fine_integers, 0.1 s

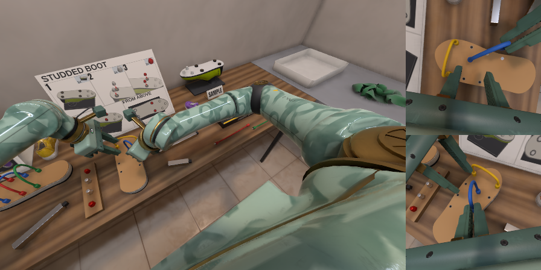R 494 8 915, 56 42 -71, 60 -80 1, 5. L 546 69 907, 8 -36 -93, -99 11 -13, 40. Base. Camera 145 -41 1327, 52 -33 -79, -54 -84 0
49422,771,91464,-25645,-8646,-10550,510,54591,6856,90698,19203,-22030,4870,4019,0,0,0

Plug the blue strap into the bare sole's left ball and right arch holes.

49422,771,91469,-25643,-8645,-10553,38,54774,6689,90082,19016,-21831,4926,3319,-5,-11,0
